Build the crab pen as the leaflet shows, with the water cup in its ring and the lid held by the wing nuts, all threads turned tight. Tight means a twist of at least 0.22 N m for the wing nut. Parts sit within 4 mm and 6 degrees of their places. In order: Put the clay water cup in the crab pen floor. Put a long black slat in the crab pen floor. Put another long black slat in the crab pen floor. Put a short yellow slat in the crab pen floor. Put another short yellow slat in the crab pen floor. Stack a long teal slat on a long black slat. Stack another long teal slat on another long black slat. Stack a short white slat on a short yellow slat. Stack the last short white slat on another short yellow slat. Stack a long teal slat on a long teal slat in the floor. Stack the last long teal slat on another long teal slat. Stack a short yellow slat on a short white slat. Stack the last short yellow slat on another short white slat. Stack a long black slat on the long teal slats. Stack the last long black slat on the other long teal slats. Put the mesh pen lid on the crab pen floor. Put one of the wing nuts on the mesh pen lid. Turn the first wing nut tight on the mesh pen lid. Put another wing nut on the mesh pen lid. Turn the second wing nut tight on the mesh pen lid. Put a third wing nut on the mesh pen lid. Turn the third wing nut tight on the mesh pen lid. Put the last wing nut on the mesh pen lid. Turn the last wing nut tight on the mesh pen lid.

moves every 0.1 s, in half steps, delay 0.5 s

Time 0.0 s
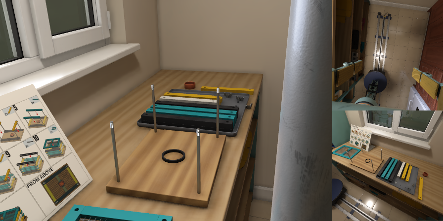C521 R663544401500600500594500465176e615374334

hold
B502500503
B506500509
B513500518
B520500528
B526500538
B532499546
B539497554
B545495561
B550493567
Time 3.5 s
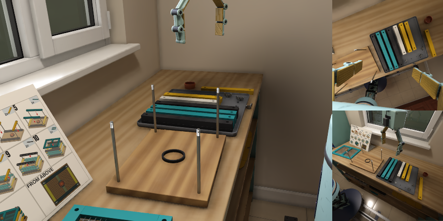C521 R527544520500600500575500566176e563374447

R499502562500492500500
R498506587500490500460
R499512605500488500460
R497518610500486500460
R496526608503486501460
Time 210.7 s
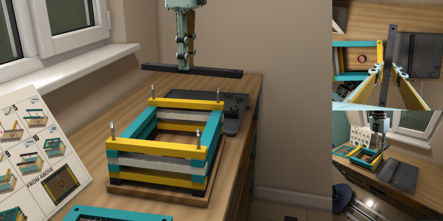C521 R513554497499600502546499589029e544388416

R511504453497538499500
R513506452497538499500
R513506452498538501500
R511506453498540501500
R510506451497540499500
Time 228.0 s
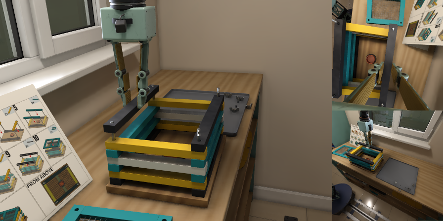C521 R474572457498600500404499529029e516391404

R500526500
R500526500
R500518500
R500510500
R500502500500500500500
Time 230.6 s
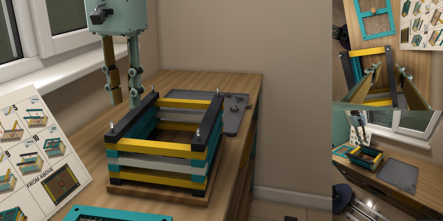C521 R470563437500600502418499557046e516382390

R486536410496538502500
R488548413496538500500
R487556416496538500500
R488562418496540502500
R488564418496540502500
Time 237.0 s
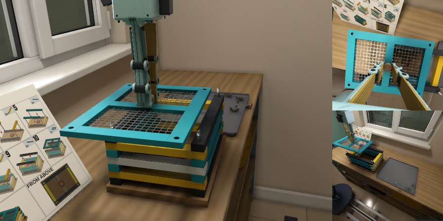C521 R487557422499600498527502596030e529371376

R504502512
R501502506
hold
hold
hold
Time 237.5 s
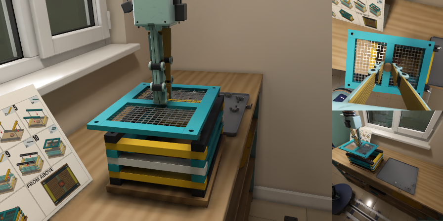C521 R494561437499600499529502596030e531376389

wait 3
R505498513
R511498528
R516498548500502500500
R520498559
R517500554
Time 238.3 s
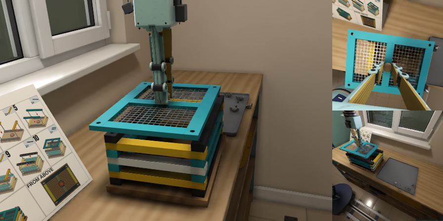C521 R495562439500600500528500596030e531376390

R511504537
R504504516504500498500
R502504504
hold
hold
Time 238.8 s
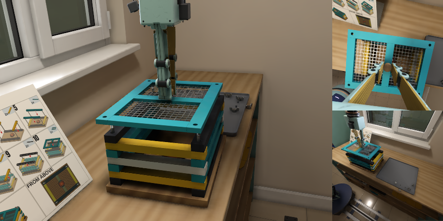C521 R498562447500600499529501596030e533378395

hold
hold
R500502500
R500508500
R500512500
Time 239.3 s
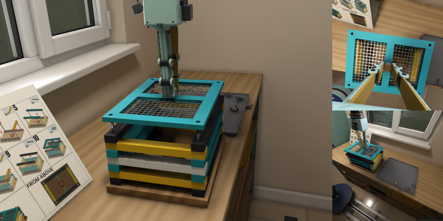C521 R499563453500600500529500596030e533379398

R500510500
R499508498501500497500
R499508498502500495500
R497510499503500494500
R499510498
R499510498502500499500
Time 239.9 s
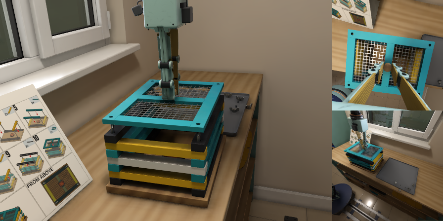C521 R499565453500600500529500596030e532380399

R500508500
R501506502
R501506502498500501500
R501506502497500504500
R503506501497500506500
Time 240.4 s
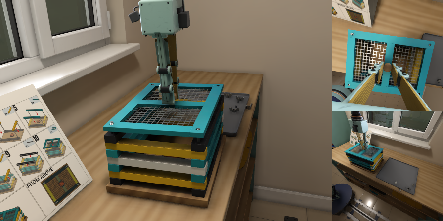C521 R499567452504600501529498596030e529382400

R503506501
R502506499
R499504498
hold
hold
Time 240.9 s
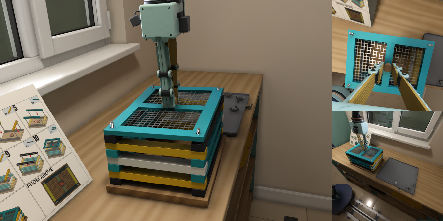C521 R499570452502600500529499596030e529384402

R498502501500500500512
hold
hold
R500500500
hold
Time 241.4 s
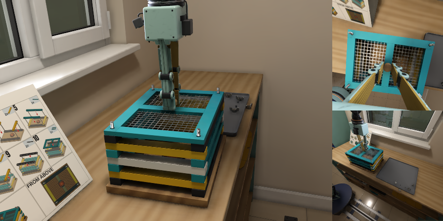C521 R499571452501600500529500596030e529384403

hold
R500486500
R501470502501500502484
R505456504
R509458509
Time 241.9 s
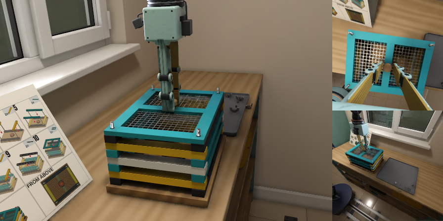C521 R499572452501600500529500596042e529384403

R513472520
R519488528
R522498533
R522500533
R522498533
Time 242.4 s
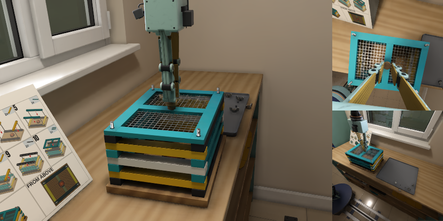C521 R500565453500600500529500596026e532381400

R523500535
R523498535502498499500
R522498533
R522500533
R522500533
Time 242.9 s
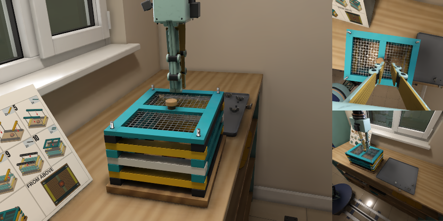C521 R505562461500600500529500596026e537380401

R523500535
R522500533
R523502535
R528500540
R535502554
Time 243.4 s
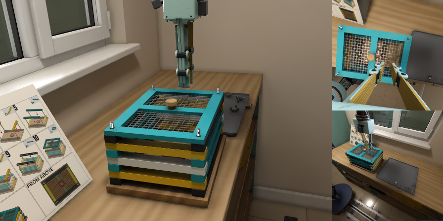C521 R511562470500600500528500596026e540382406

R547504572502498499500
R557514585
R561520590
R562528592502498499500
R559536591
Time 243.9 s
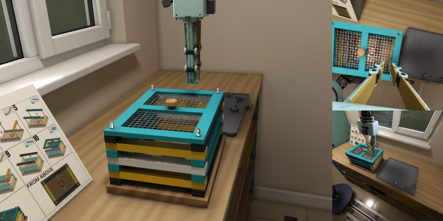C521 R518562480500600500528500596026e544384411

R558544587
R556552584
R554558580
R552566577504498500500
R549570576
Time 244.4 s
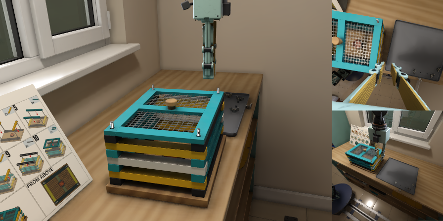C521 R534568505499600498526502596026e554396429

R548572574506498499500
R548572574
R547572572
R545566567
R536558556
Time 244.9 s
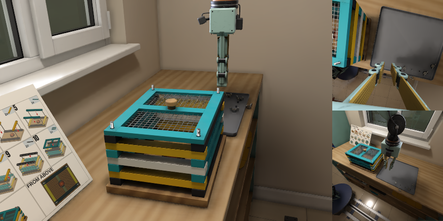C521 R547581524499600497525503597026e560410443

R524544537505498497500
R513534520
R502522508
R501512502
R497504499
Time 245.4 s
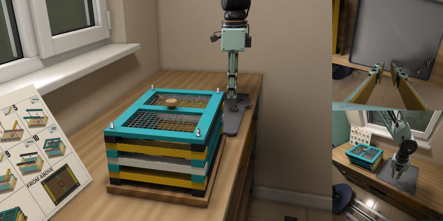C521 R559599542499600498525502597026e567430459

R497502499
hold
hold
hold
hold
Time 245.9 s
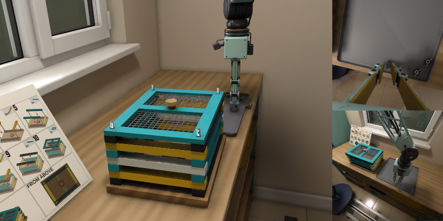C521 R562606546500600499524500597026e569438464

hold
R500504500500504500500
R500510500501508502500
R502516499501512502500
R502520499500514500500
R500526500500512500500
R500530500
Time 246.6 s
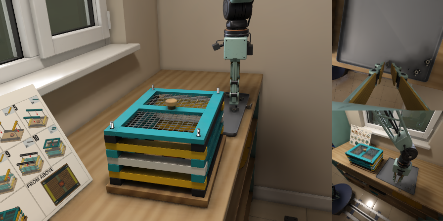C521 R562606546500600500525500597026e568437464

R502526499
R500518500
R500510500
R500506500
hold
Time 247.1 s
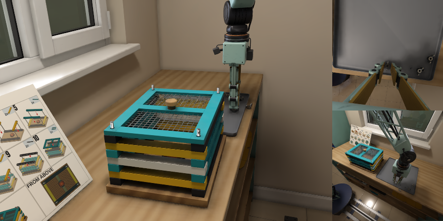C521 R562612546500600500534500594026e569441466

R500500500500500500474
hold
R500500500
hold
hold
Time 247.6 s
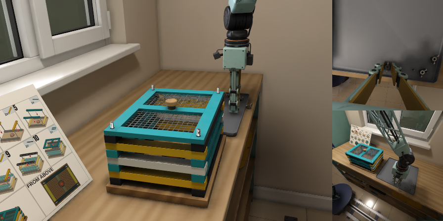C521 R562615546500600500534500594026e569443467

hold
hold
hold
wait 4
R500484500
R496466497500498500500
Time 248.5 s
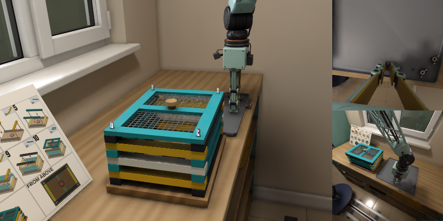C521 R562615546500600500534500594016e569443467

R483438489500490500500
R468420478498480501500
R454408468497470499500
R446406463497464499500
R444406462497462499500
R444406462496462500500
R442410458496460500500
